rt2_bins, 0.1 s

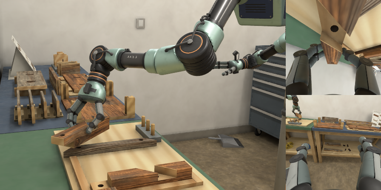R 405 -416 997, 58 80 -16, 81 -56 14, 126, tips 0 -75 146, 12 74 147, -12 74 147. L 394 614 954, -9 54 -84, -99 -16 0, 38, tips 0 27 145, 12 -28 146, -12 -27 146. Base. Camera -327 1313 1304, 56 -79 -24, -81 -58 1

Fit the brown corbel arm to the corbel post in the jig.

0 128 128 128 128 128 128 0 128 128 128 128 128 128 128 128 128 113 139 128 128 128 153 208 128 128 128 128 128 128 128 128 128 128 128 128
